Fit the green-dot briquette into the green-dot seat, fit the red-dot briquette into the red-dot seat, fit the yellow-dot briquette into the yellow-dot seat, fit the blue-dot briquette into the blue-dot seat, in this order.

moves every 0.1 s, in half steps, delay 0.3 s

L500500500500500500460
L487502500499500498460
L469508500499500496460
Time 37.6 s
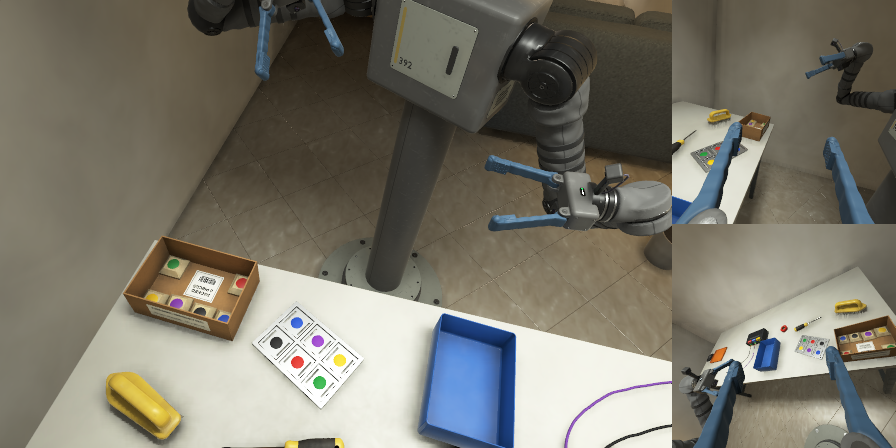C552 R493603412518550415409541505124e436629506 L578637376402507517516493598124e657692422

L436516501496500493500
L401524498496500488460
L375530499494502487468e460506442
L361532497495502484500e450504430
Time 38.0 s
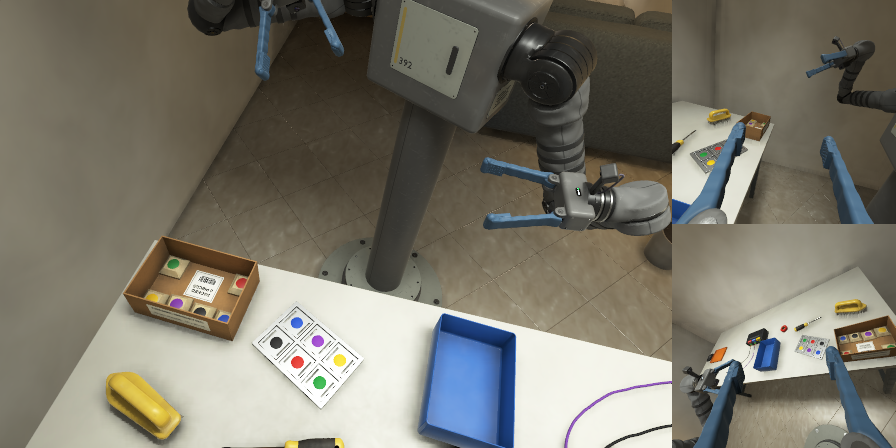C552 R493603412518550415409541505124e436629506 L575638376402508517517493598103e657692421

L357534498493500482500e442502423
L357534498493500482500e437498420
L357534498492500484500e430496420
L357534498492500484500e420494421
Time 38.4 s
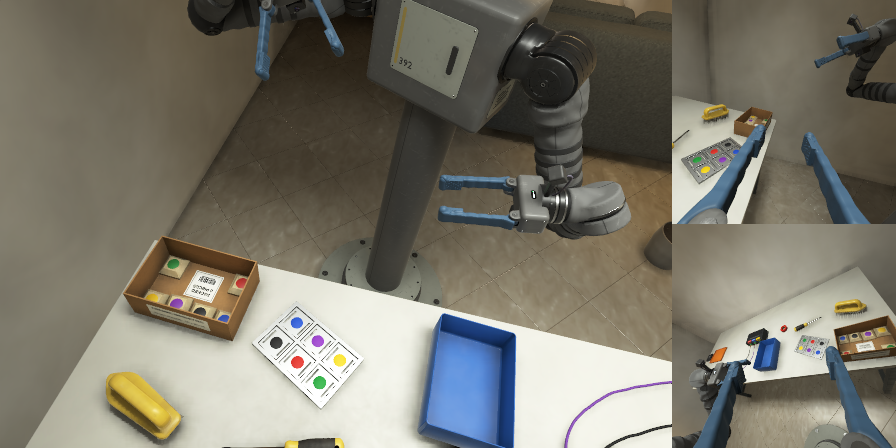C552 R493603412518550415409541505124e436629506 L555643375403516518518495598057e651693413

L355534497492500484500e410490424
L355534497493500482500e401488429
L355536497493500482500e393484435
L357536498492500481500e389480443
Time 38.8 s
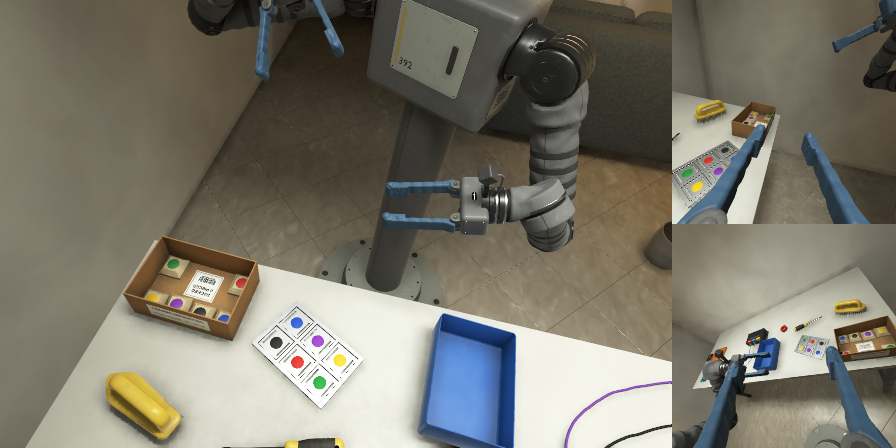C552 R493603412518550415409541505124e436629506 L531649375405526518518497598057e640692399

L357536498490500482500
L355534497492500484500
L355534497492500484500
L354534498493500482500e386458461
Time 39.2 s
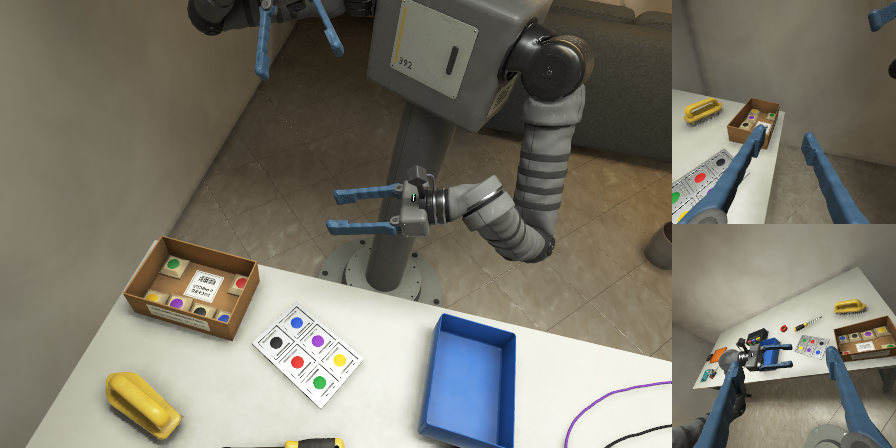C552 R493603412518550415409541505124e436629506 L507654374409536518519499598057e623690388

L354534498493500482500e391448458
L354534498493500482500e399432448
L355534497492500484500e401422449
L357534498492500484500e398414454
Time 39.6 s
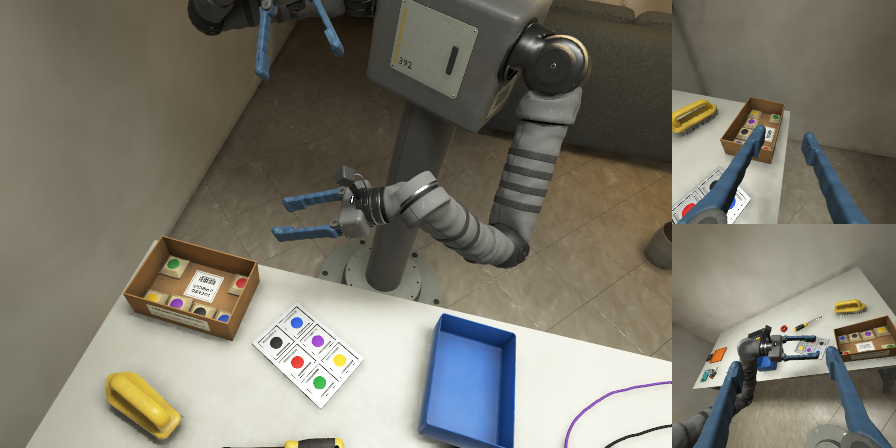C552 R493603412518550415409541505124e436629506 L480661374413547517520501598057e600682379

L357534495492500484500e390414473
L355534497492500484500e383410487
L355534497492500484500e376408506
L355534497492498484500
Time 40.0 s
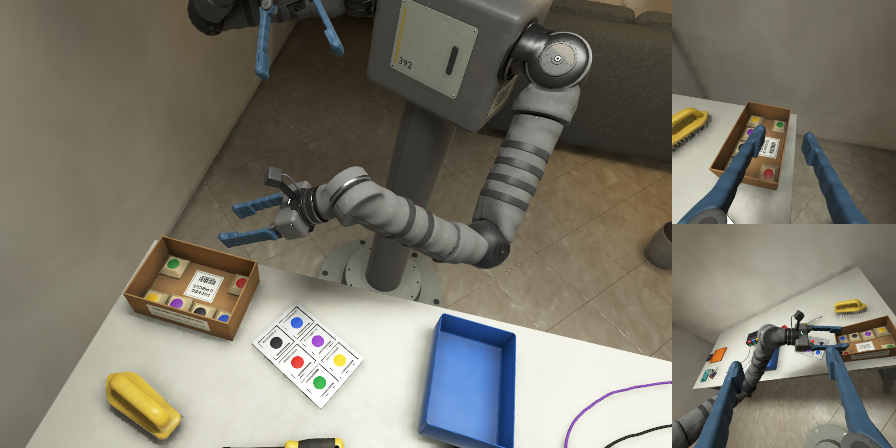C552 R493603412518550415409541505124e436629506 L459666373418555516521503598057e587673372

L365546496493498485500
L379566498494500487500
L412578500495500491500e410444558
L446578500e446470541
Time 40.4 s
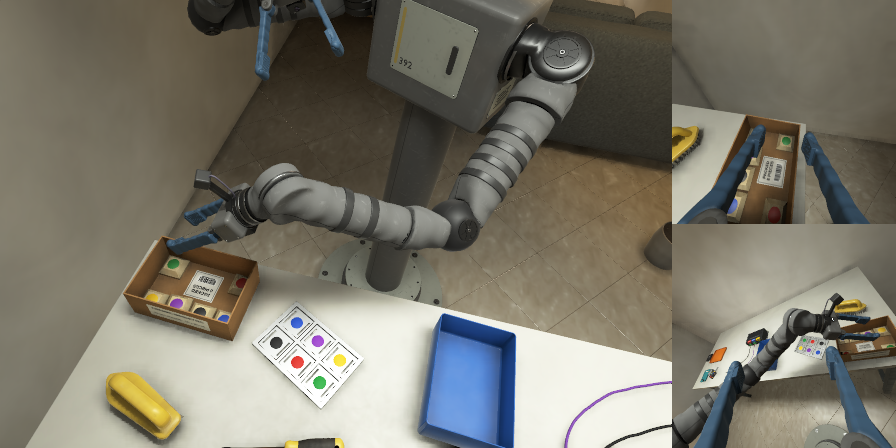C552 R493603412518550415409541505124e436629506 L435672372424563514522505597057e567657372

L477556501
L493532498497498500500
hold
hold
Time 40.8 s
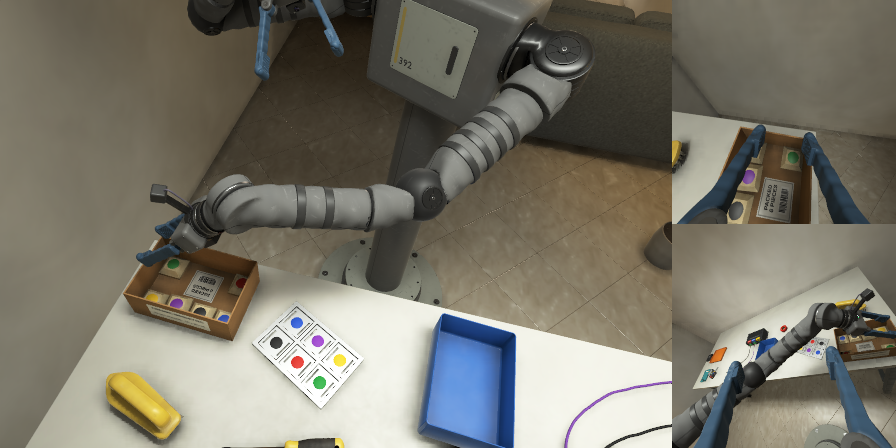C552 R493603412518550415409541505124e436629506 L421684372428568513523505597057e550647381

hold
L500502500
L502512499
L505528496
L503558495
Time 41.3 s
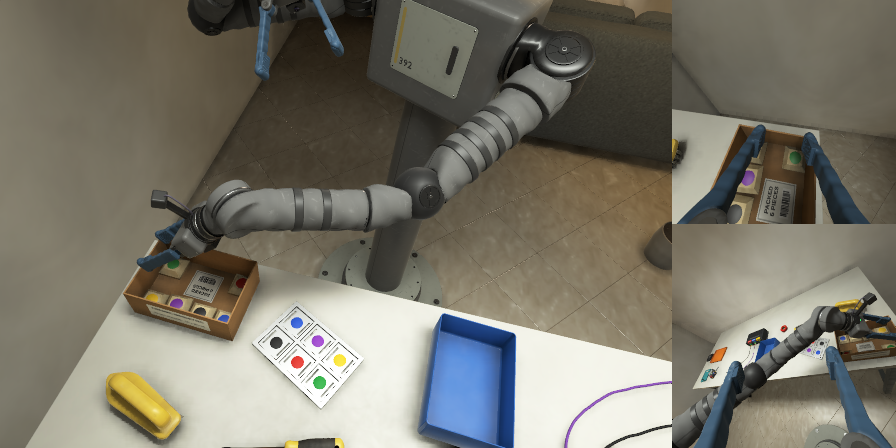C552 R493603412518550415409541505124e436629507 L421686372428568512522506597057e550647382

L503582495
L502590499
L502578499
L502556499
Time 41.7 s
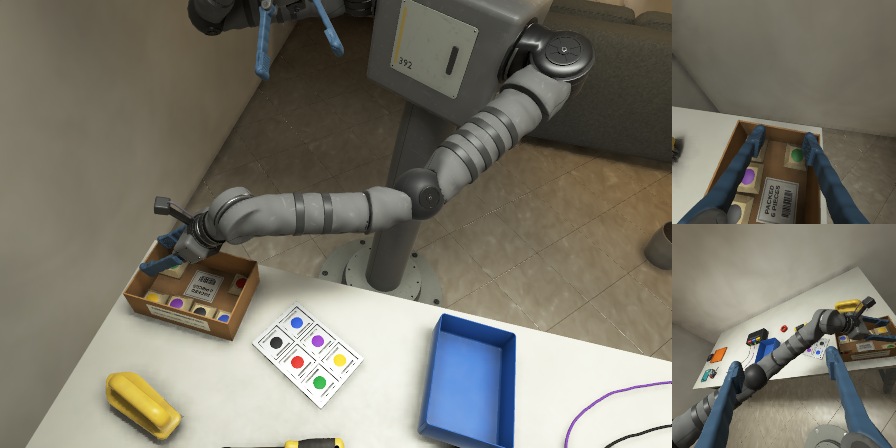C552 R493603412518550415409541505124e436629506 L421694371428568512522506597057e550650384

L502540499
L506522498500498497500
L515510493499498496500
L530508483497500490500
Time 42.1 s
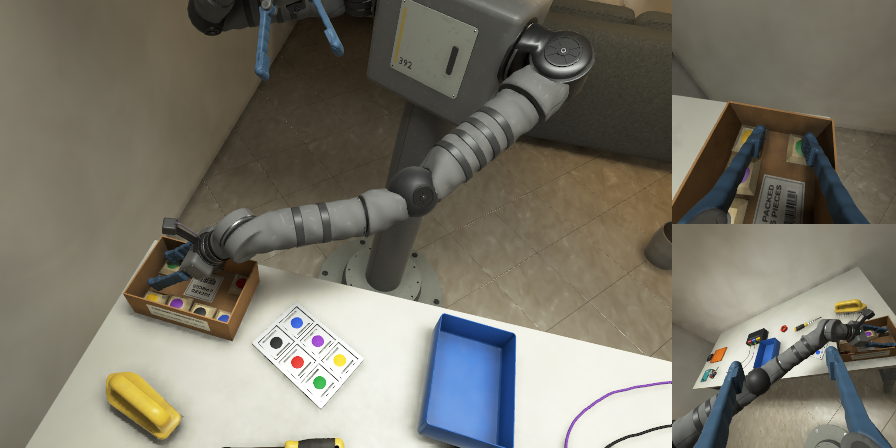C552 R493603412518550415409541505124e436629506 L422704371428568512522506597057e549651387

L544508475496500485500
L559508468494500479500
L568508463491500476500
L575510459491500474500e536500458
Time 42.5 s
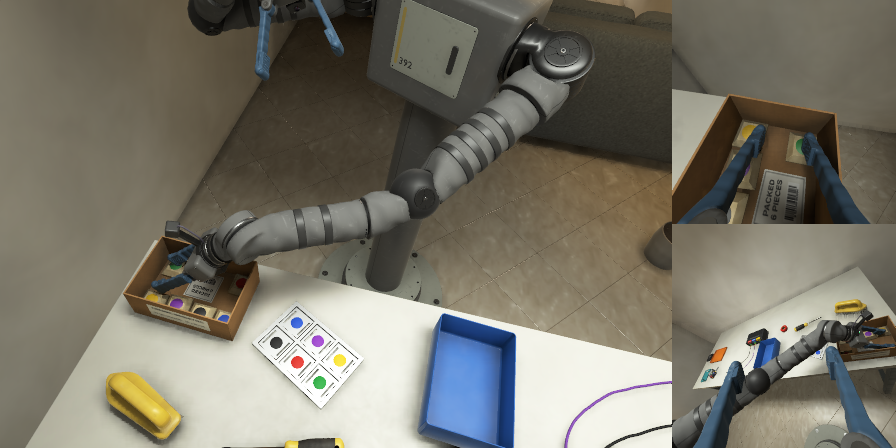C552 R493603412518550415409541505124e436629507 L424705370429570512522506597057e550652386

L575510459491500474500
L569510462493500475500
L563510464494500479500
L550508472496500483500
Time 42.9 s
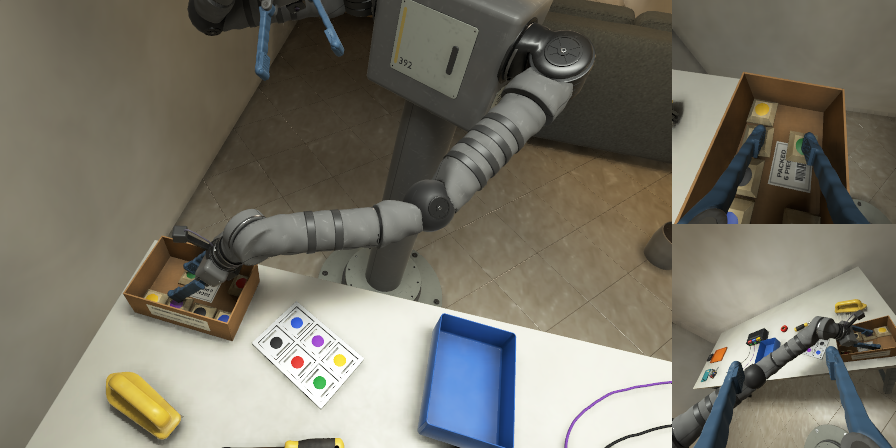C552 R493603412518550415409541505124e436629506 L434706365438578509522507597057e555652379

L538508480497502487500
L522500492497502487500
L511492507498502488500
L505492525500504482500
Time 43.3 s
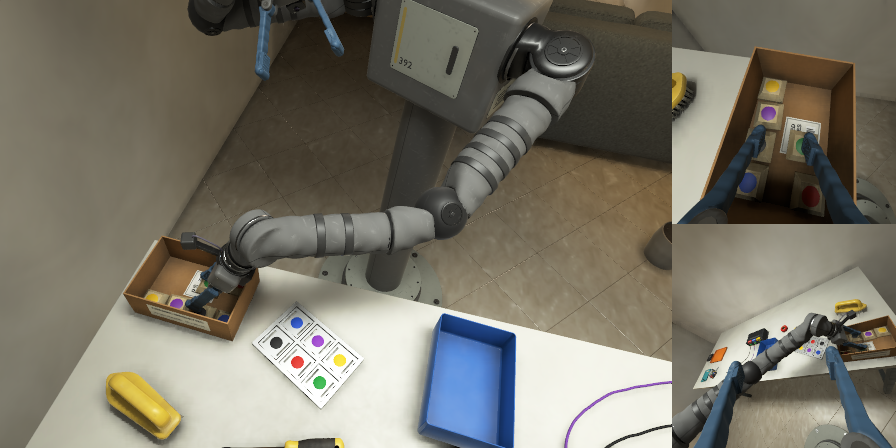C552 R493603412518550415409541505124e436629507 L444706360447585506523507597057e560651374

L500496541502506477500
L498502545504506473500
L500506538504504476500
L502504524
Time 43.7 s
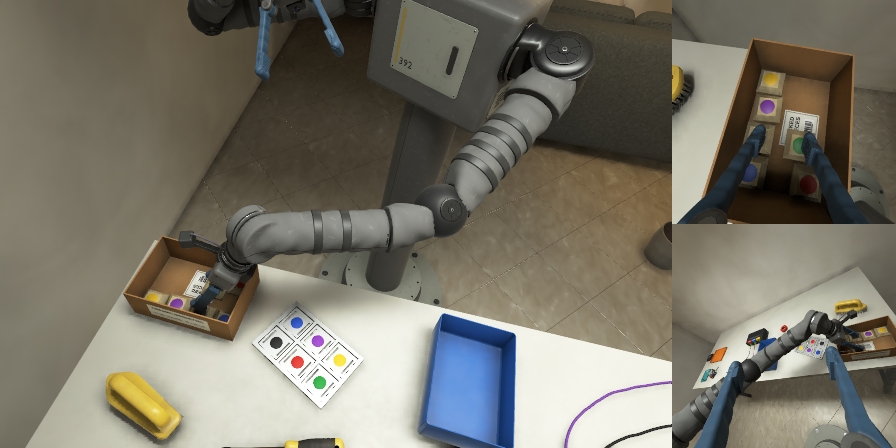C552 R493603412518550415409541505124e436629506 L446705361454589507525505597057e559648373

hold
hold
L500500500
hold
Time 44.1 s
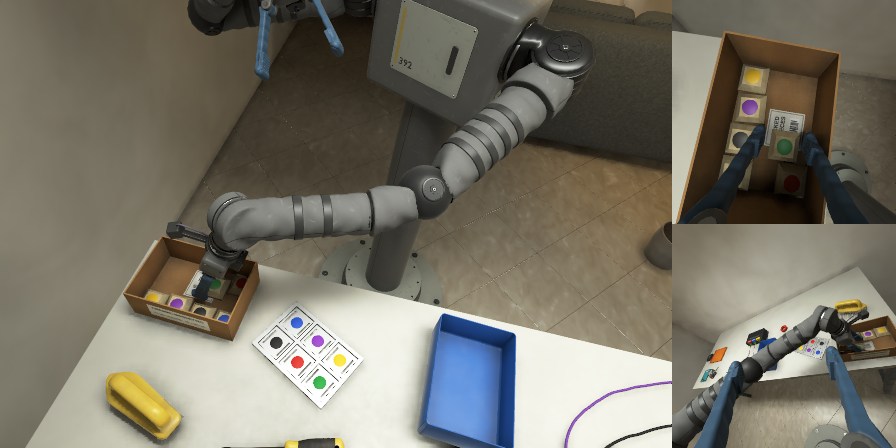C552 R493603412518550415409541505124e436629506 L446706367465593510528500596057e550642378

hold
L500510500500500497500
L500520500498500494500
L500530500498500491500
L498530501496500493500
L500526500498500494500
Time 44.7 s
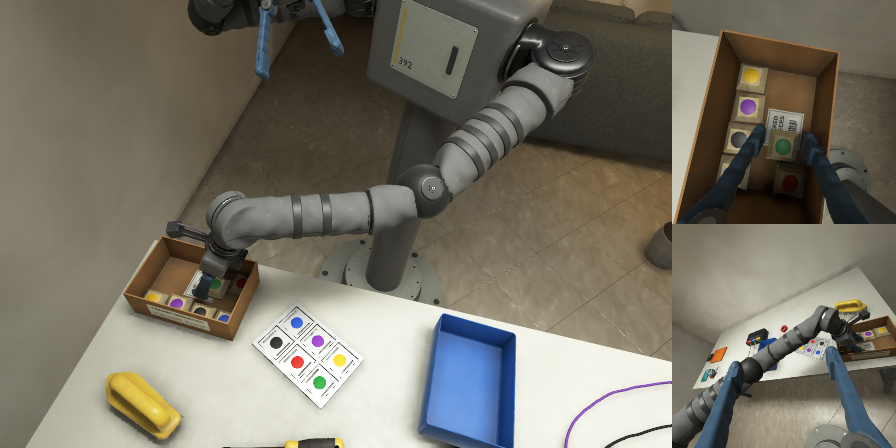C552 R493603412518550415409541505124e436629506 L446706367466593510528500596057e550642378

L500520500
hold
hold
hold
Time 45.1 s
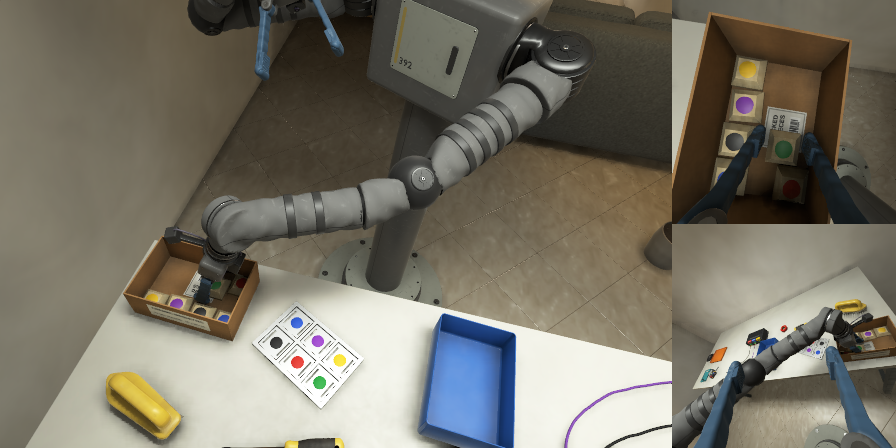C552 R493603412518550415409541505124e436629506 L446711367470595509528500596057e546640382

L500508500500500500490
L500508500500500500490
L500508500500500500490
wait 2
L500508500500500500489
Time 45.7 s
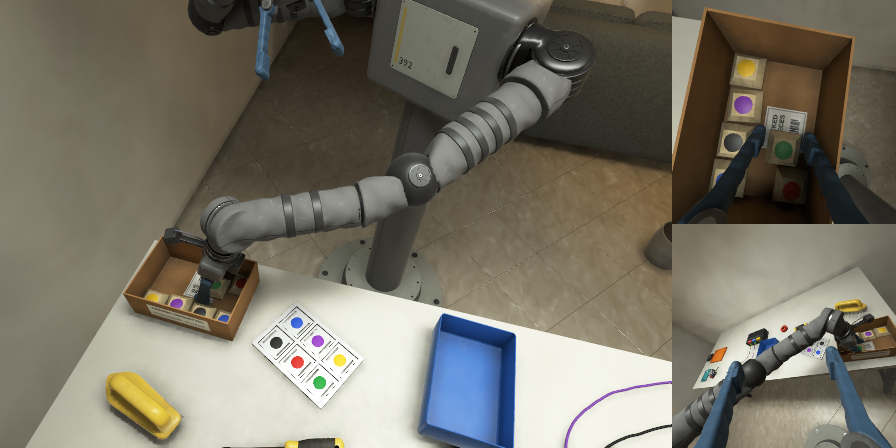C552 R493603412518550415409541505124e436629506 L446712367470595509528500596057e545640383

hold
hold
hold
hold
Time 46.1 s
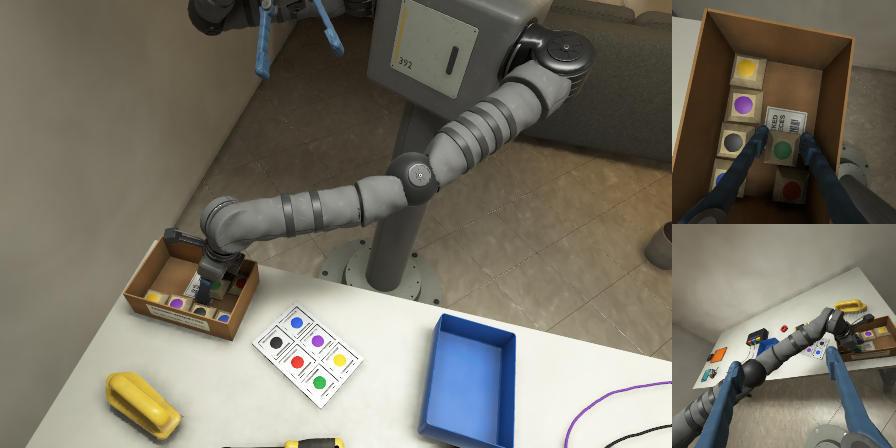C552 R493603412518550415409541505124e436629506 L446712367470595509528500596048e545640383

L500490500
L500468500
L500426500
L503388500
L505366496
L511364491500496500500
L533398471500482503500
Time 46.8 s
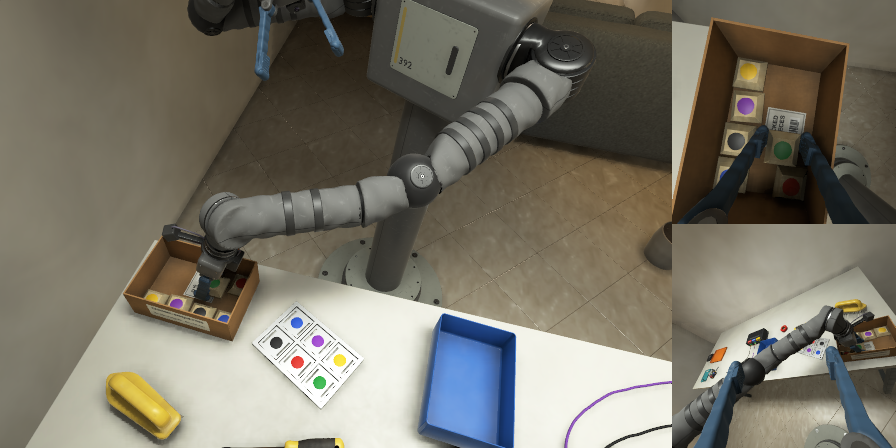C552 R493603412518550415409541505124e436629506 L446707367470595508528500596048e546639381

L558442448498468504500
L579486426498458504500
L586510419498454507500e602520422
L588522418498452507500
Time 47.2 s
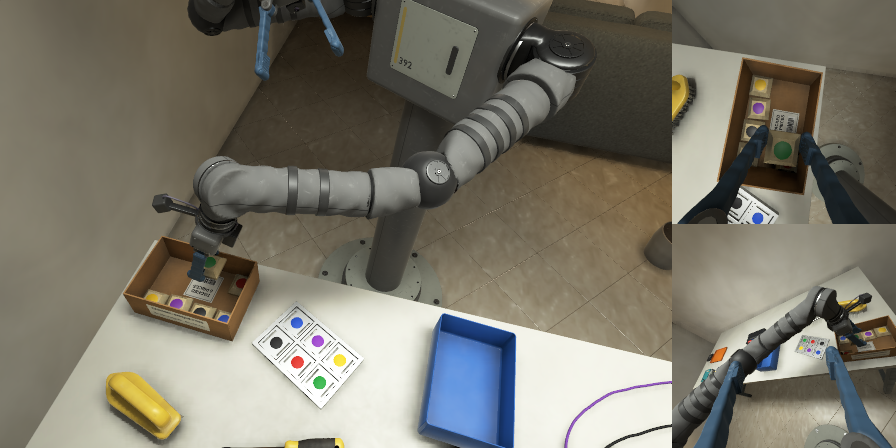C552 R493603412518550415409542505124e436629507 L447686366469595507525501597048e550630373

L590526417497450505500e602514438
L591528416497450505500e596510447
L590526417497450505500e591506454
L590528417497452505500e590500458
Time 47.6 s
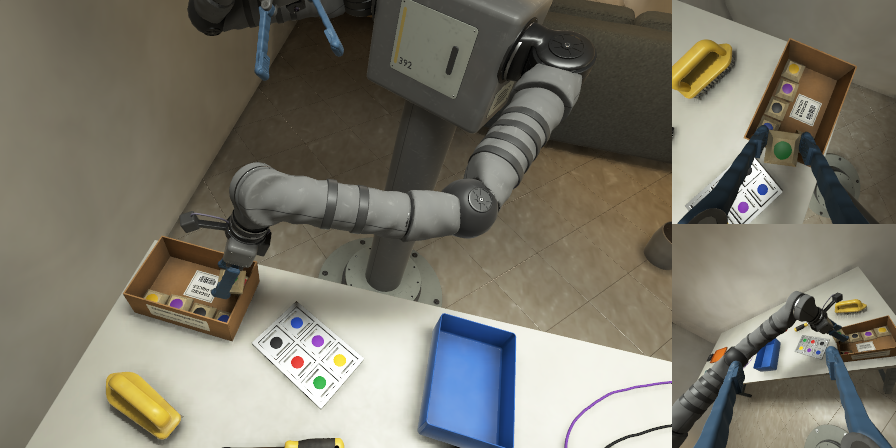C552 R493603412518549415409542505124e436629507 L460685353465594496500504600048e566634360

L590526417497452505500e586502466
L590526417497452505500e583494469
L591526416495450507500e579494474
L591526416495450507500e576498479
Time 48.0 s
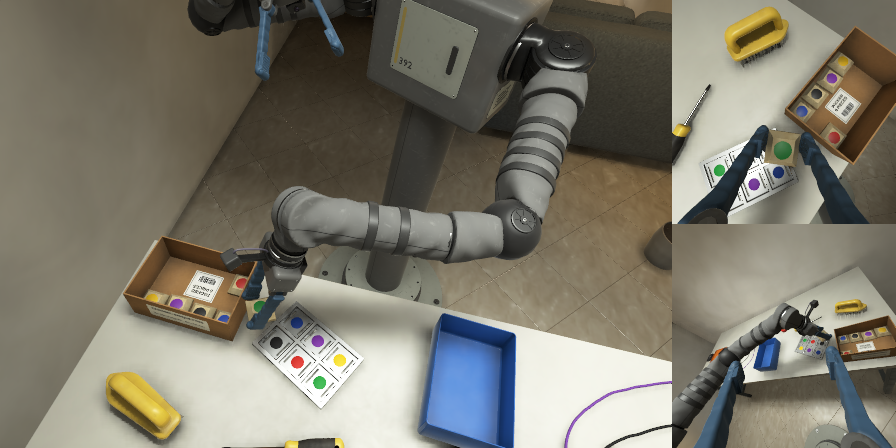C552 R493603412518549415409542505124e436629507 L477690338465592483468505595048e585635350

L590528417495452507500e570496482
L585540423497454505500e560498488
L575552434495460504500
L551558456497472503500
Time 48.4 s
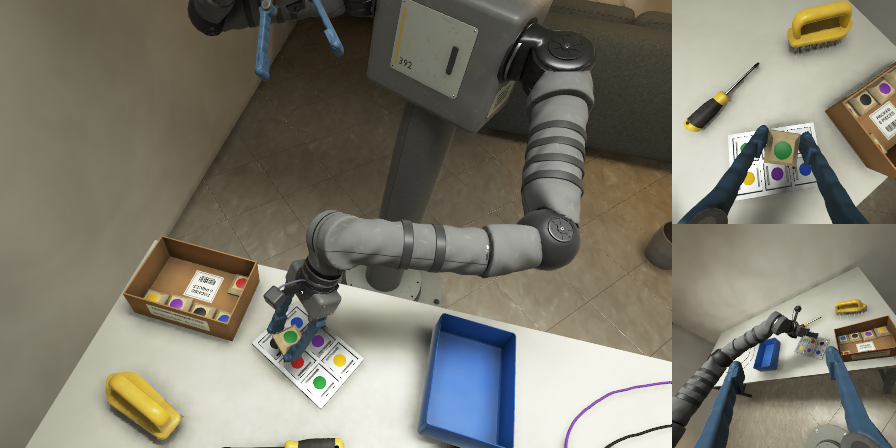C552 R493603412518550415409542505124e436629507 L490694326467590472445506583048e595635347

L528558474
L511540491
L503522497500498500500
hold
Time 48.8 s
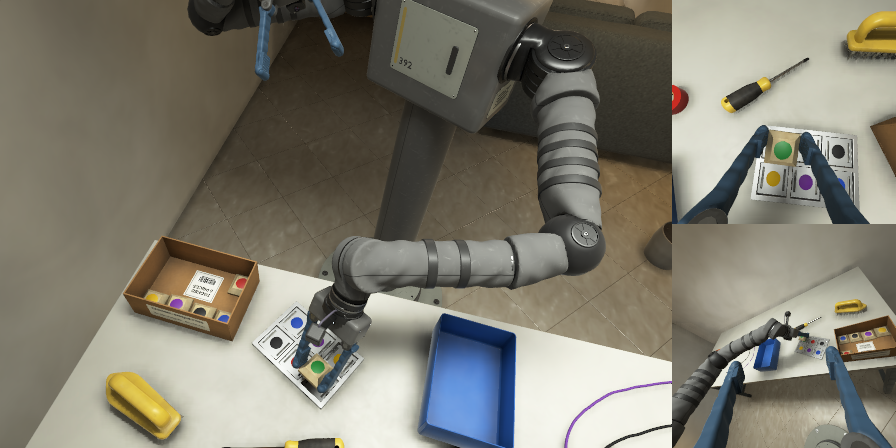C552 R493603412518550415409541505124e436629507 L503702314472589463427506568048e604636346

hold
hold
L497504500
L494510499
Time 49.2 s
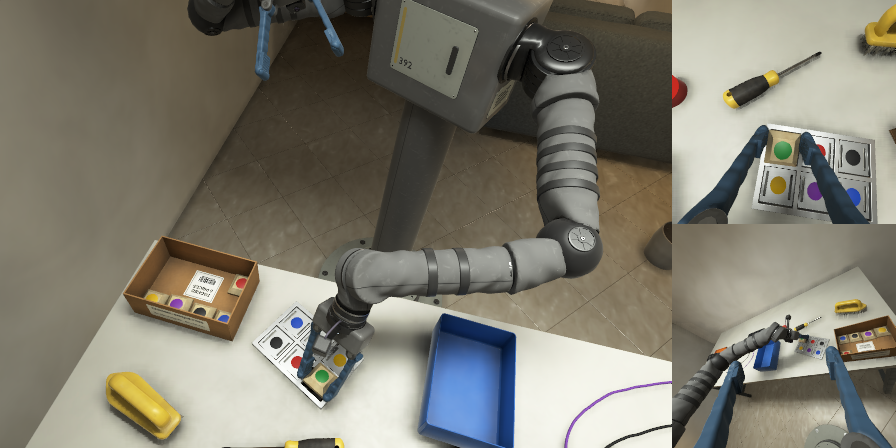C552 R493603412518550415409541505124e436629506 L505707313473589462425505566048e605639346

L494512502
L498510504
L501506504503502503500
L503506503504502505500
hold
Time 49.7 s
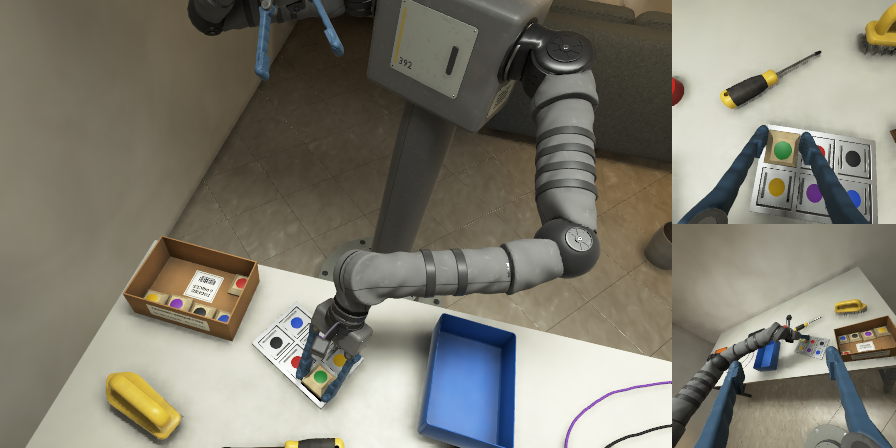C552 R493603412518550415409541505124e436629506 L504708313473589462425505566048e604639347

hold
hold
L500500500500500500510
L500500500500500500506
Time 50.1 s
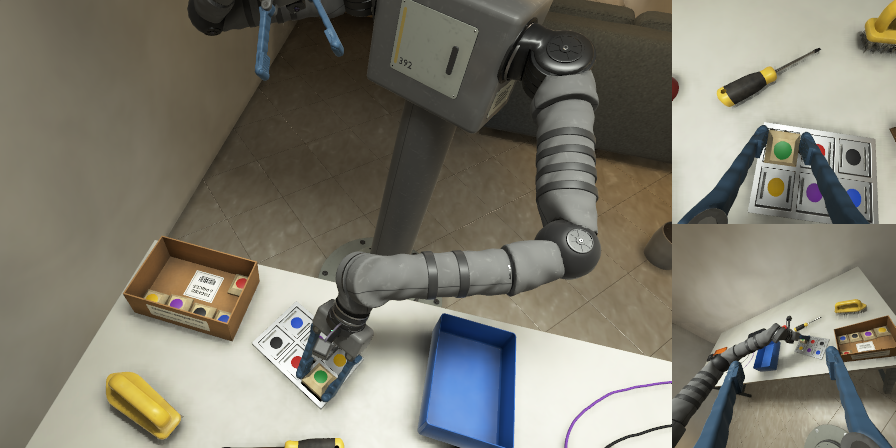C552 R493603412518550415409541505124e436629506 L504709314471589464426503567048e605640347

hold
hold
hold
hold
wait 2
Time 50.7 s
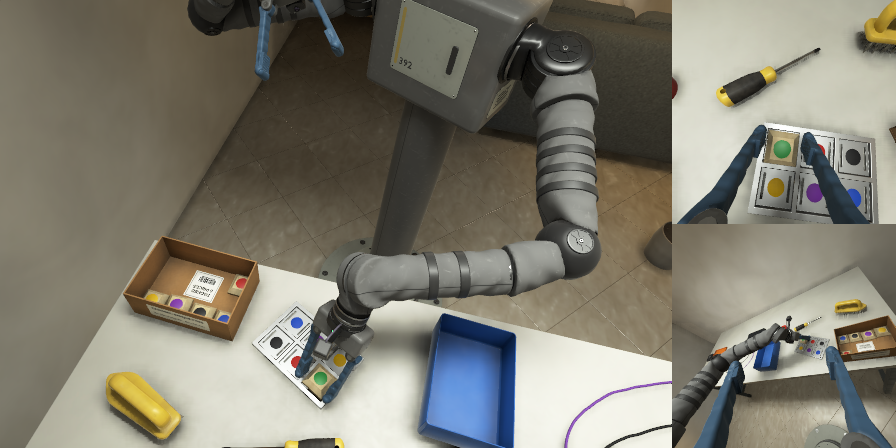C552 R493603412518550415409541505124e436629506 L504709314471589464426503567054e605640347

L500482500
L500458503
L490422513503498500500
L477400526504494499503
L452404552507486499500e444432491
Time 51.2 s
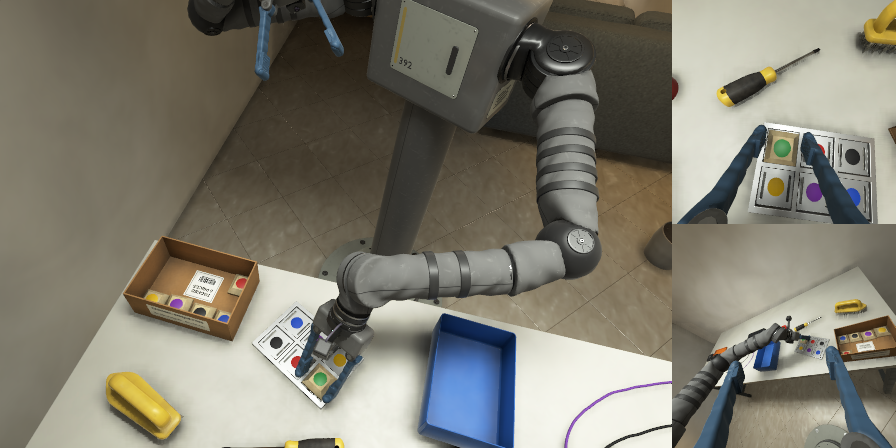C552 R493603412518550415409541505124e436629506 L504708314471589464426503567054e605640347

L431428580510480497500e413434501
L415458598513476497500e388438514
L408478606515474496500e378456527
L405488608513474497500e374462538
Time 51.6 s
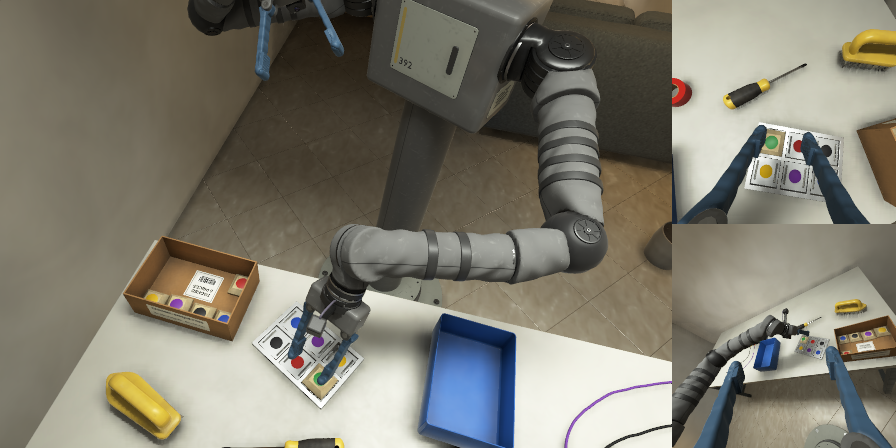C552 R493603412518550415409541505124e436629506 L500693319472589465423501564054e603633345

L403494610513474497500e373468550
L402494611513474497500
L402494611513472497500
L403494612514472499500
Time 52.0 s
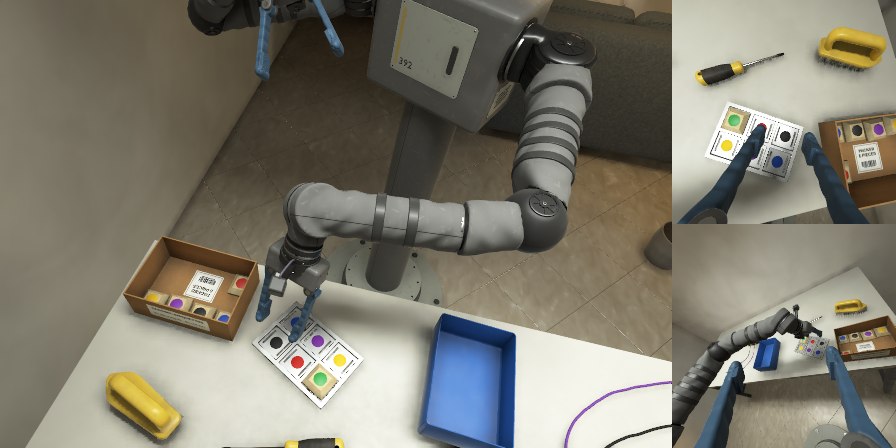C552 R493603412518550415409541505124e436629506 L484689336479592468414498552057e584624348

L408494609514474499500
L424496590512480498500
L443496567509484498500
L466498538
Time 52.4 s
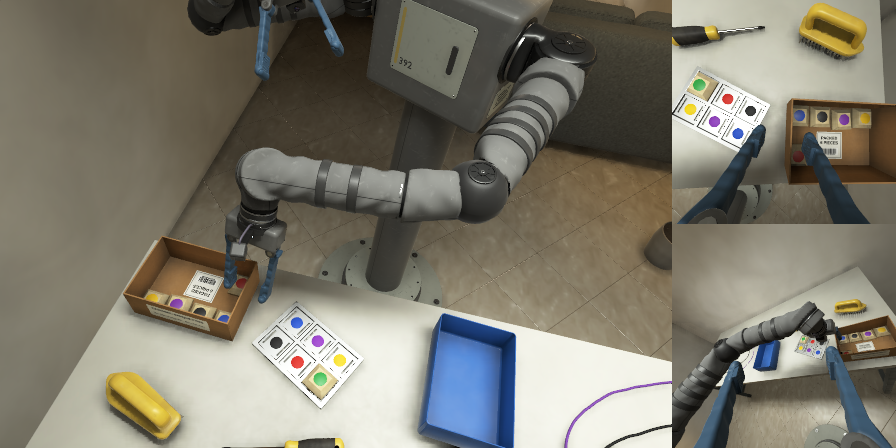C552 R493603412518550415409541505124e436629506 L468688354485595473407496537057e563621359

hold
hold
hold
hold
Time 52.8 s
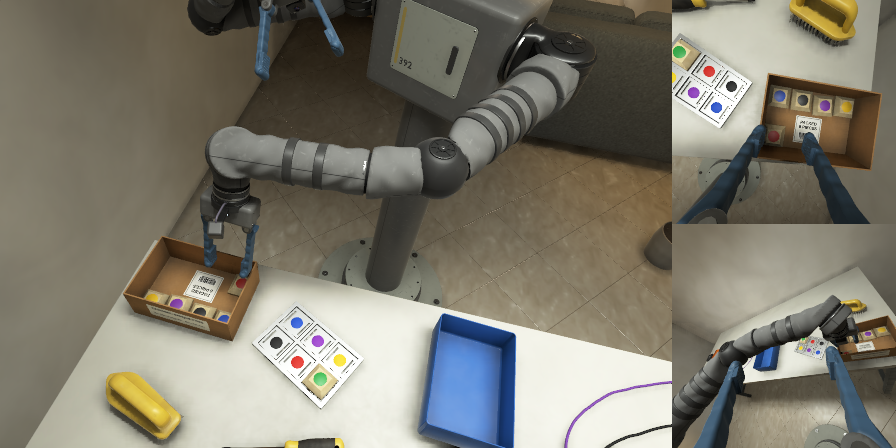C552 R493603412518550415409541505124e436629506 L459688365489597476404496529057e549620371

L491506508
L483518514
L480548516500502500500
L484576513e485534525
L491590505e491542523
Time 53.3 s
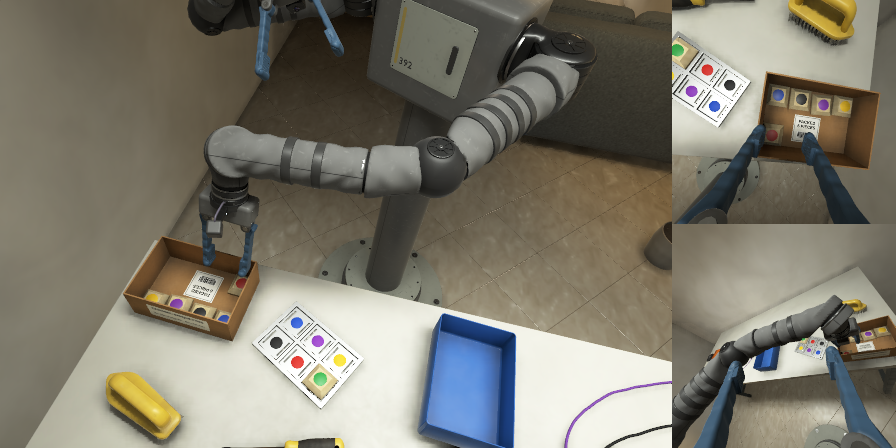C552 R493603412518550415409541505124e436629507 L458688365488596477404495528057e549620372

L494586502
L498564501
L498544501
L494522499
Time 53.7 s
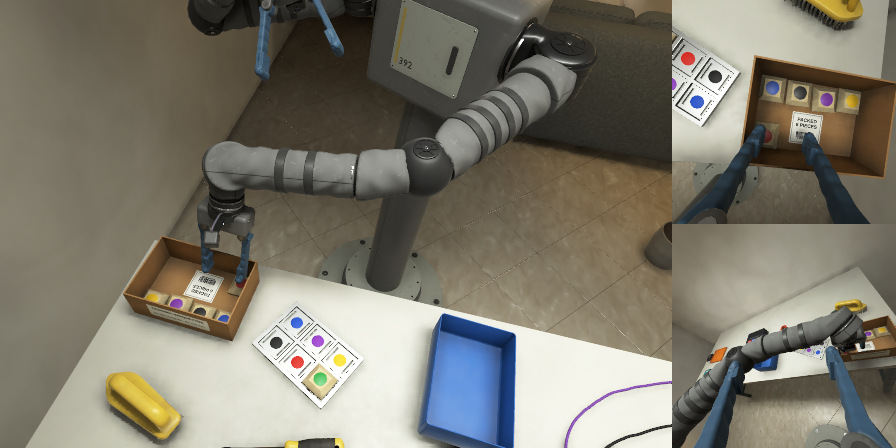C552 R493603412518550415409541505124e436629506 L455700367488597477404496529057e546625376

L490510500
L480504504
L468504505
L462504508
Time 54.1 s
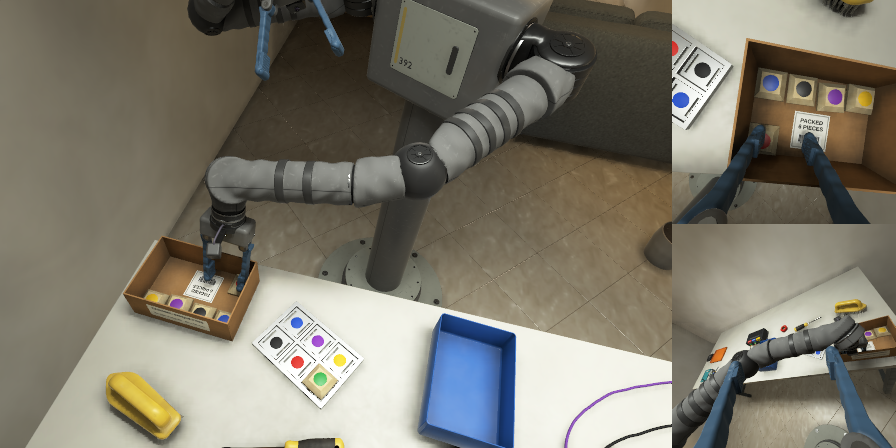C552 R493603412518550415409541505124e436629506 L455707368488597477404495529058e545630379

L459504507
L468504505
L477502503
L499496496498500501500
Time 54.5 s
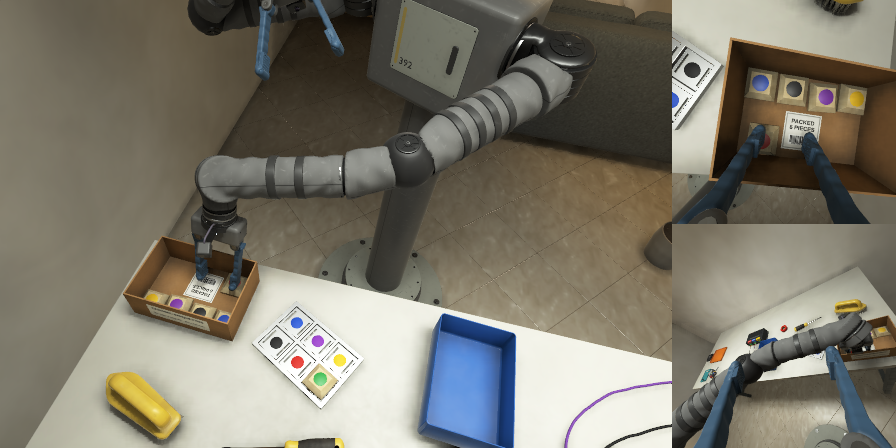C552 R493603412518550415409541505124e436629506 L450707368489597477404496529058e541630385

L518490488499498498500
L539492476498498494500
L550496472496498493500
L539502478
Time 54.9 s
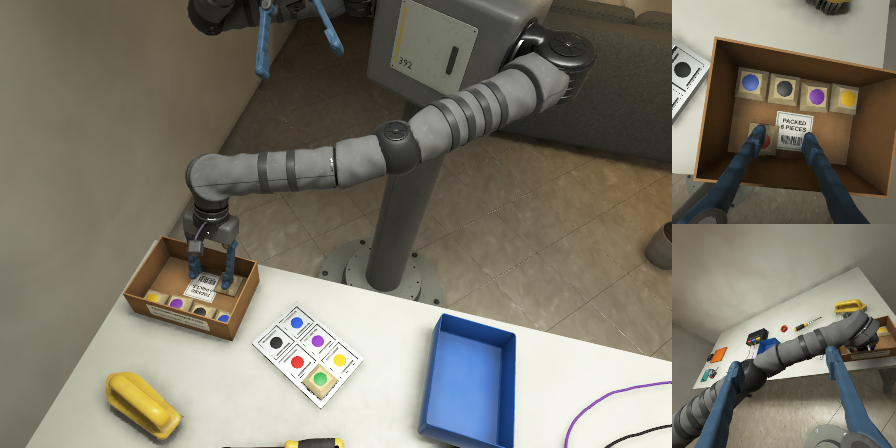C552 R493603412518550415409541505124e436629506 L447707369489597476404496529057e536629392

hold
L507500496502500499500
hold
hold
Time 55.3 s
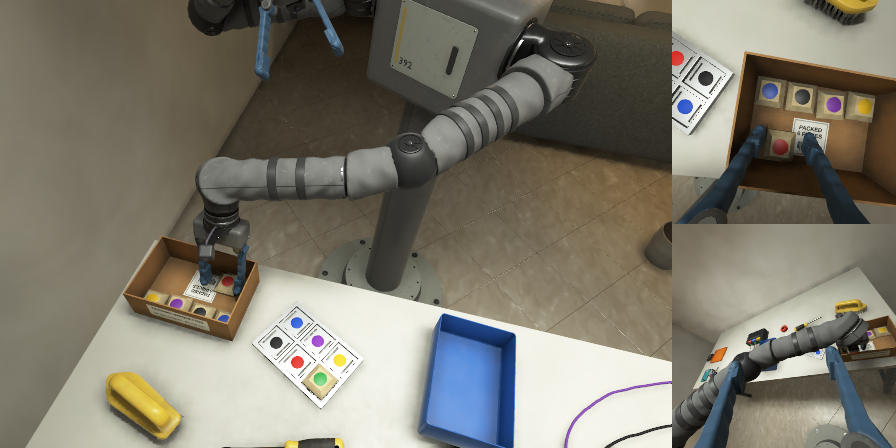C552 R493603412518550415409541505124e436629507 L454706365492596474404500528057e541629383

hold
L500510500
L497520500500498500500
L499530498
L499530498
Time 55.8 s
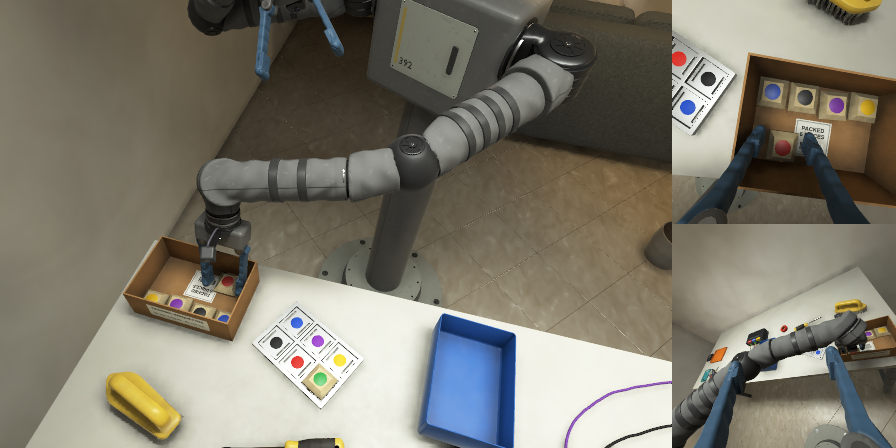C552 R493603412518550415409541505124e436629506 L455706364492597475404500528057e542629382

L500526500
L498518501
hold
hold
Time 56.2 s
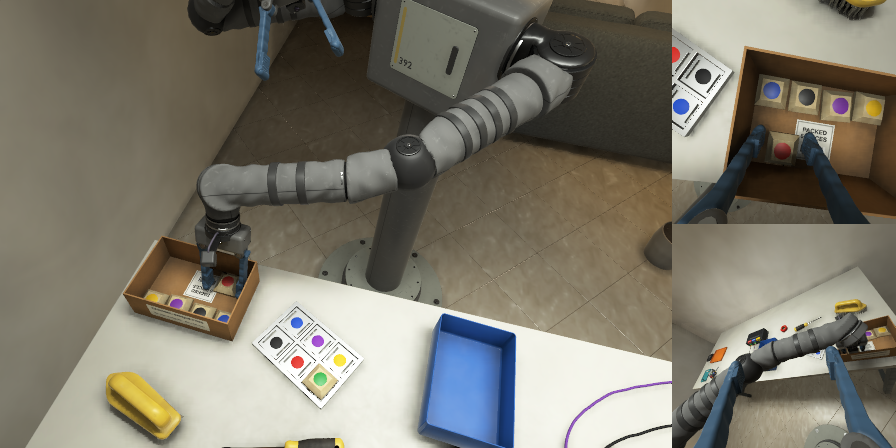C552 R493603412518550415409541505124e436629506 L455710364493597475404500527057e541631384

hold
L500504500500500500490
L500504500500500500490
L500504500500500500490
hold
L500504500500500500488
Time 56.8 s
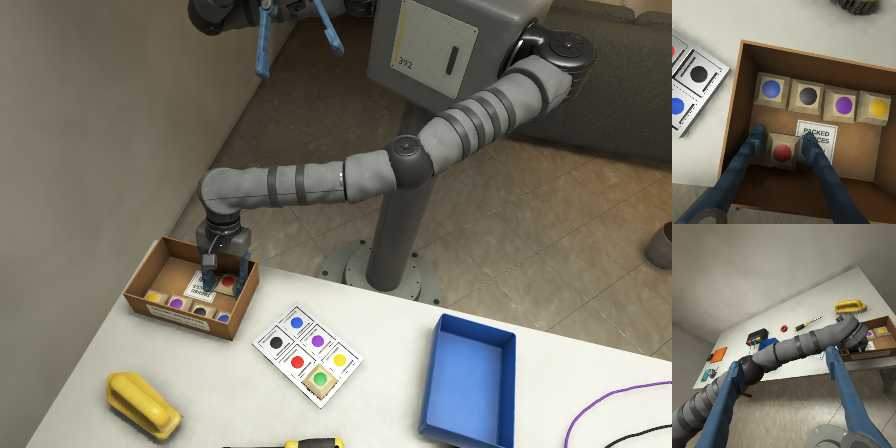C552 R493603412518550415409541505124e436629506 L455712364493597475404500527058e541632385

hold
hold
hold
hold
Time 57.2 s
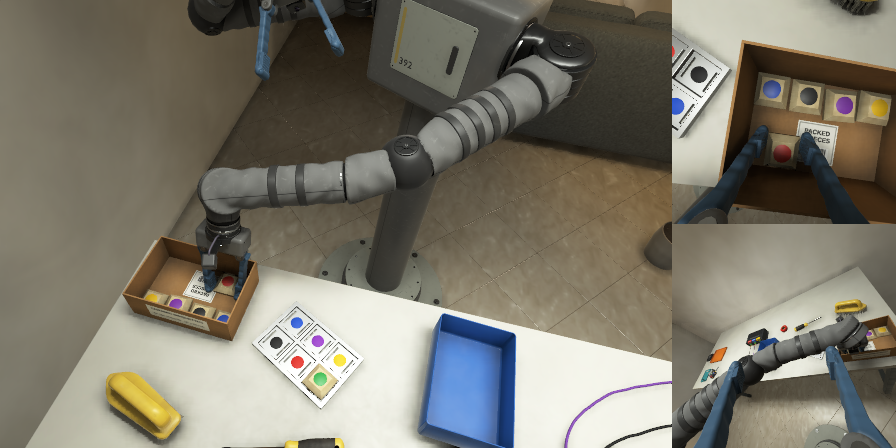C552 R493603412518550415409541505124e436629506 L455712364493597475404500527048e541632385

hold
L500486500
L500462500
L500422500
L502386499
L505366496
L513366487499502498500
